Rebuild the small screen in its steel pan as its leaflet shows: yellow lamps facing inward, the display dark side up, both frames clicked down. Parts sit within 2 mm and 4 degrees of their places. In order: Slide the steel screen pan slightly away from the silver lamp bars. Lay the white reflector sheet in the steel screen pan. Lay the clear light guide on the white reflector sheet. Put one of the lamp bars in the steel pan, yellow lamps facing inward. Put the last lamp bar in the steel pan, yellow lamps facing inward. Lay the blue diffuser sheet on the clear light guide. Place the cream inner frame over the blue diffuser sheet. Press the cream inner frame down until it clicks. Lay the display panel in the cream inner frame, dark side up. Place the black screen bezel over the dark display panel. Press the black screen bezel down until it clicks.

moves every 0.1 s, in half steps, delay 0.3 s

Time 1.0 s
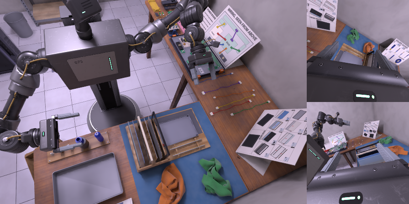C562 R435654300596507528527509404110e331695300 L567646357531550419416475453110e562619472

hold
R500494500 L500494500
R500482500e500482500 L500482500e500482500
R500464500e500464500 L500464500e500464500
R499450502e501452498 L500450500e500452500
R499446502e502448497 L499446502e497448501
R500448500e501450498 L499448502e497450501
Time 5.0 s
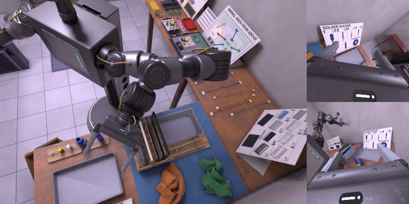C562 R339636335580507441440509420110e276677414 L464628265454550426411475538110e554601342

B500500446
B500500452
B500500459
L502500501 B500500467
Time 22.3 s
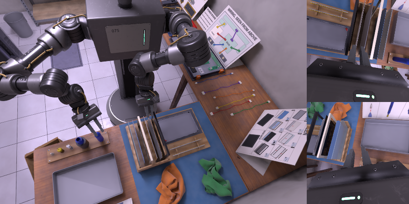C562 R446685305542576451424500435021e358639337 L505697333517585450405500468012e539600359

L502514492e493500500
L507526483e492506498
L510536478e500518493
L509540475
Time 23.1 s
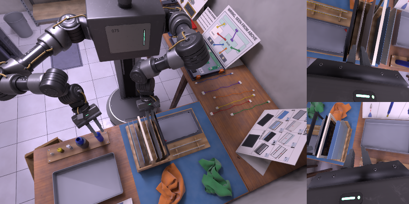C562 R446685305542576451424500435021e357639337 L507704329517585450405500468012e538603358

L506526485e511532493
L503518490e510526494
L501510494e506516497
L501504498
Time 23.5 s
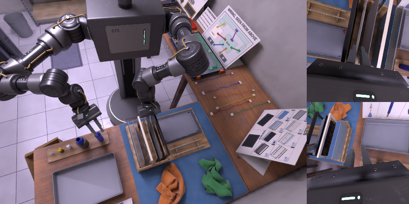C562 R446685305542576451424500435021e358639337 L509711325517585450405500468012e540610355

hold
hold
L500498500500500500488
hold
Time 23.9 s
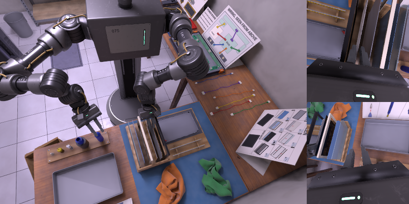C562 R446685305542576451424500435021e358639337 L509713323517585450405500468012e542613355

hold
hold
L500498500
L499486502
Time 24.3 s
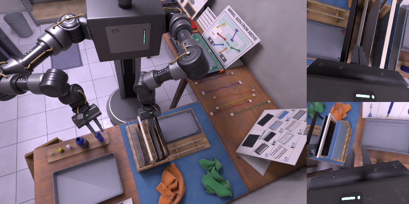C562 R446685305542576451424500435021e358639337 L509713323517585450405500468000e542613355

L499470502
L500442504
L499418506
L499396506e501404535
L499388506e495388548
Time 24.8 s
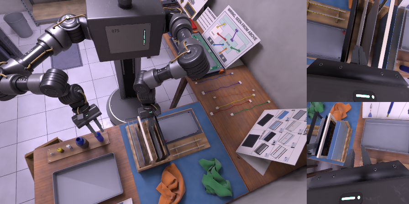C562 R446685305542576451424500435021e358639337 L509711323517585450405500468000e542611355

L500386507e505396551
L504390509500502500500e523414552
L519406511501508503500e552432550
L539428516501514505500
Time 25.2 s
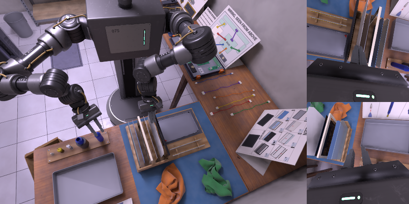C562 R446685305542576451424500435021e357639337 L509692324517585450405500468000e543594362

L563452522501522510500
L582472526500528512500
L597486532501534514500e689542572
L603494534501538514500e696564592
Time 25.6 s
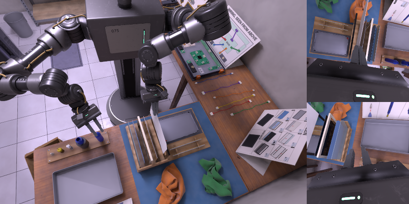C562 R446685305542576451424500435021e357639337 L512672327513585449404498473000e552579372

L606498536500538516500e685578615
L604498536500538516500e664582633
L603496538500538516500e638586641
L601498537501538514500
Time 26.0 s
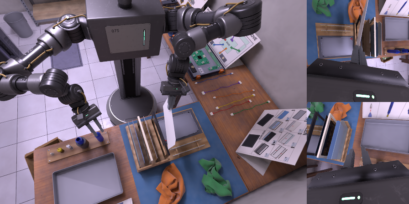C562 R446685305542576451424500435021e357639337 L530668333494586449401490495000e588585386

L595506531501538514500
L585518525503538515500
L566534517505536515500
L551552508506536513500
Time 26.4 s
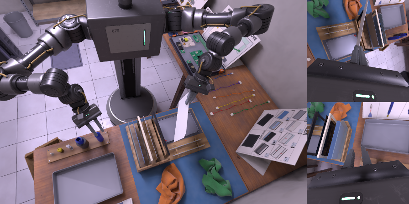C562 R446685305542576451424500435021e357639337 L551668340471584454405479521000e617602412

L533570498506536513500
L521586491508536514500e493526457
L510596487511536513500
L504602484511536513500
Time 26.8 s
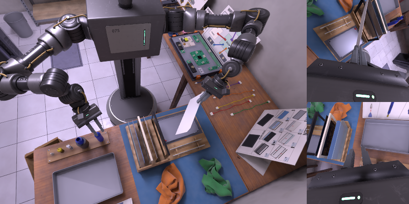C562 R446685305542576451424500435021e357639337 L566674344452581467416468543000e624614424

L502602485509534512500
L503596486510532510500
L504582489508528509500
L501566489507522508500
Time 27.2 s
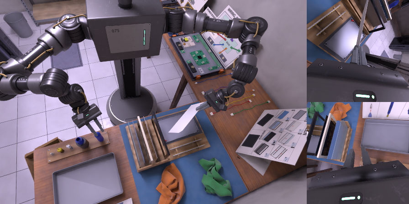C562 R446685305542576451424500435021e358639337 L569690342440578484430458558000e622620413

L501546494504516505500
L500528496501510503500
hold
L500502500500500500500
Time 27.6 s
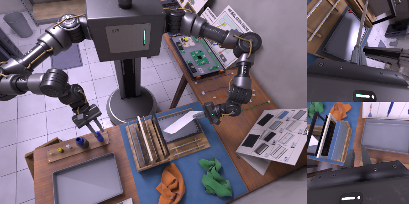C562 R446685305542576451424500435021e358639337 L569710339432573504449448569000e614627396

hold
hold
L500500500
hold
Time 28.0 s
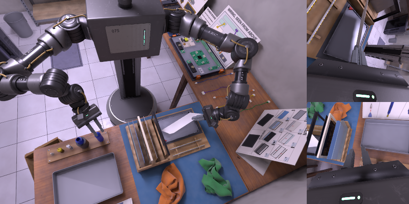C562 R446685305542576451424500435021e358639337 L569713338431572508453447571000e612629392

hold
L500502500
L500506500500502500500
L498514499
L498520499501504498500
L497522501501506498500
L495516501502510501500
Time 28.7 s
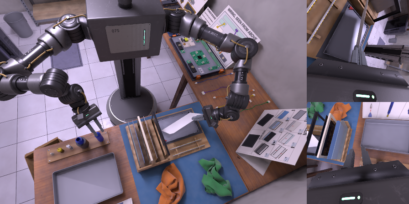C562 R446685305542576451424500435021e357639337 L569714338431572508453447571000e612629392

L491510504502514501500
L488506505502518501500
R500500500 L487504506504522500500
L488504509504522500500e466504462
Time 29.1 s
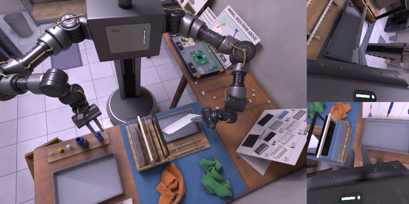C562 R446685305542576451424500435021e358639337 L569718338432572512456447573000e609631389

L488502509502520501500e476508470
L490502510502514501500
L492502509502508501500
L495502509500504500500
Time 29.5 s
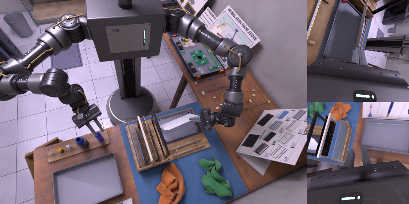C562 R446685305542576451424500435021e358639337 L567718339433571521466445576000e603631382

hold
hold
hold
L502510492500498500528
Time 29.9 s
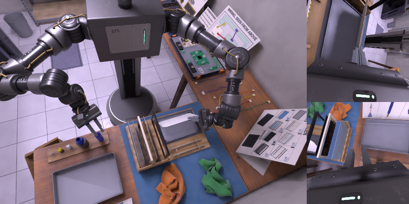C562 R446685305542576451424500435021e358639337 L565719341435571528473444578000e601631379

L505520482
L509532473497498501500
L511540469494498499500
L512538468490498497500
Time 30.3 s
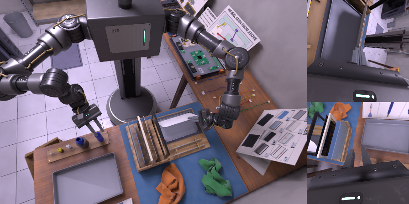C562 R446685305542576451424500435021e358639337 L565719341435571528473444578000e601631379

L511538472489500496500
L509536475489500496500
L508536477487500495500
L507532479489500496500
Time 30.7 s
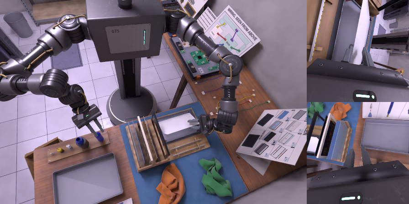C562 R446686305542576451424500435021e358639337 L567726335435571525472446579028e596637375

L506524481490500497500
L506512481
L506500481497498498500
L506482481
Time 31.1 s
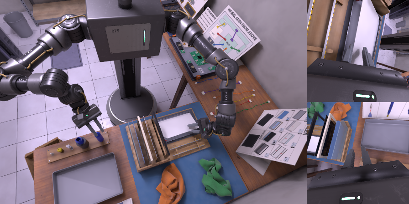C562 R446685305542576451424500435021e358639337 L569734330437575519471454584028e594642373

L503466486
L496446491498496499500
L484434500499490497500
L466426508497478494500
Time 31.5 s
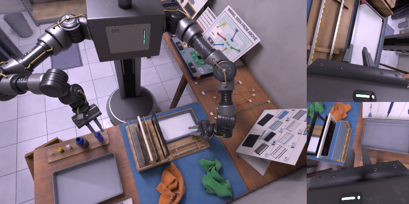C562 R446685305542576451424500435021e358639337 L570732326438576517470456585028e592643372

L449426512496470491500
L441426515494466490500
L436426514494464490500
L432432514494462490500
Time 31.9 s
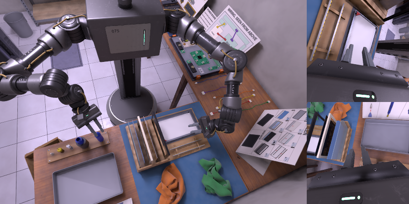C562 R446686305542576451424500435021e358639337 L565720326439579509460459582028e599634377

L430438510494462490500
L426446508496464491500
L423452506496464491500
L419462504496462491500
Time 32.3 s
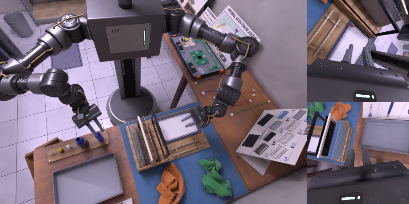C562 R446685305542576451424500435021e358639337 L552706329445583491437466570028e611628391

L417470501494462490500
L411476498494464490500
L410482497495464488500
L406488495495462488500
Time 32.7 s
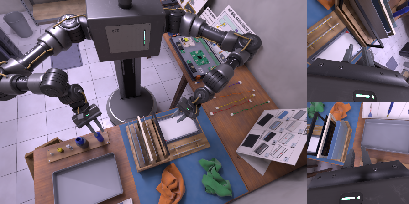C562 R446685305542576451424500435021e358639337 L537697330456586475419473552028e611624392

L403492493495462488500e382452407
L403494493494462490500
L403494493494462490500
L404494494494462490500
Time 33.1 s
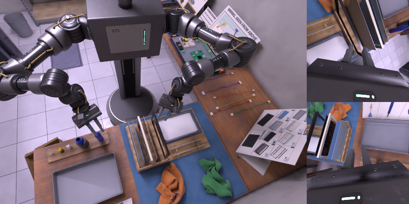C562 R446685305542576451424500435021e358639337 L518693330471588462406482530028e597618378

L407494493495462488500e320452448
L407496493495462488500e307442470
L410498492495462488500e306442493
L423512490494462490500e321464506
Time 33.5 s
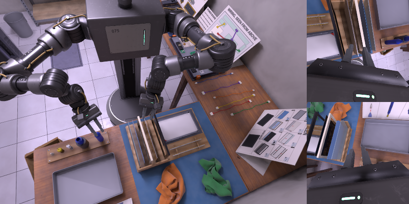C562 R446685305542576451424500435021e358639337 L499692328488588453401489505028e567609362

L440522484494464490500e354500506
L459526483495472493500e394520504
L476522486499482495500
L491514492499490497500
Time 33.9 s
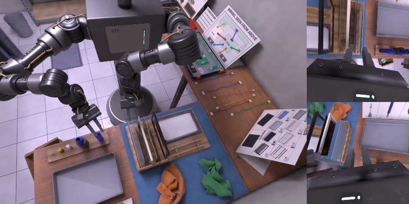C562 R446685305542576451424500435021e358639337 L482693326508586450402497479028e530599359

hold
hold
hold
hold
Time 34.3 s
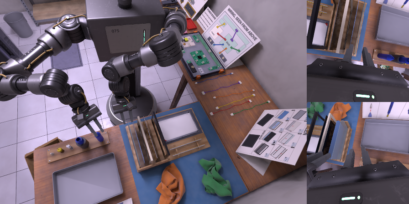C562 R446686305542576451424500435021e358639337 L477697324517585450405500468028e514603360

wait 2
L502506497500500500487
L502514492
L506528485
L508536477
